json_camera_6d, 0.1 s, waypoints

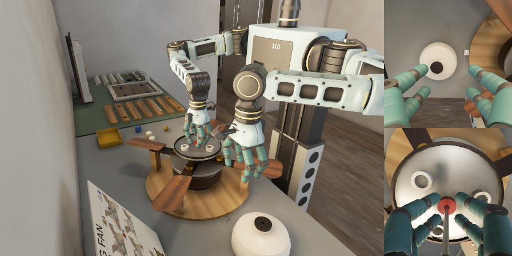R 21 47 906, 1 89 46, 70 32 -63, 20, tips 18 -18 131, 19 18 131, -19 18 131, -19 -18 131. L 127 99 620, 1 89 46, -42 -41 81, 55, tips 19 36 131, 19 -35 131, -19 -35 131, -19 36 130. Base. Camera 631, -1 -89 -46
{"right": {"position": [0.021, 0.047, 0.906], "rotation": [0.711, -0.332, 0.620, 0.704, 0.320, -0.634], "gripper": 0.020, "thumb": [0.018, -0.018, 0.131], "index": [0.019, 0.018, 0.131], "middle": [-0.019, 0.018, 0.131], "ring": [-0.019, -0.018, 0.131]}, "left": {"position": [0.127, 0.099, 0.620], "rotation": [-0.907, 0.198, -0.371, -0.421, -0.410, 0.809], "gripper": 0.055, "thumb": [0.019, 0.036, 0.131], "index": [0.019, -0.035, 0.131], "middle": [-0.019, -0.035, 0.131], "ring": [-0.019, 0.036, 0.130]}, "base": [0.000, 0.000, 0.000]}

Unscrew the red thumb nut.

{"right": {"position": [0.022, 0.051, 0.910], "rotation": [0.704, -0.333, 0.627, 0.710, 0.315, -0.629], "gripper": 0.020, "thumb": [0.018, -0.018, 0.132], "index": [0.019, 0.018, 0.132], "middle": [-0.019, 0.018, 0.131], "ring": [-0.019, -0.018, 0.132]}, "left": {"position": [0.127, 0.099, 0.619], "rotation": [-0.908, 0.197, -0.371, -0.420, -0.412, 0.809], "gripper": 0.055, "thumb": [0.019, 0.035, 0.131], "index": [0.019, -0.035, 0.131], "middle": [-0.019, -0.035, 0.131], "ring": [-0.019, 0.036, 0.131]}, "base": [0.001, 0.000, -0.001]}
